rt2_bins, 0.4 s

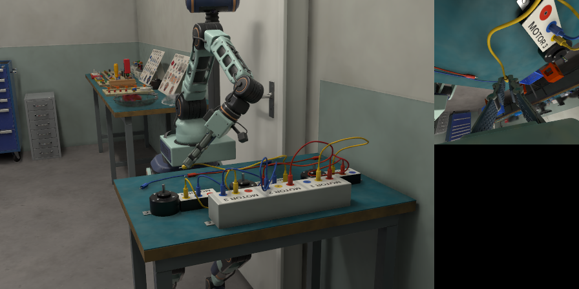R 504 -134 915, -27 -57 -77, 84 -53 10, 12. Base. Camera 1827 -480 1333, -92 30 -26, 32 95 -2

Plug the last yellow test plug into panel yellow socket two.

0 153 147 166 165 90 103 255 128 128 128
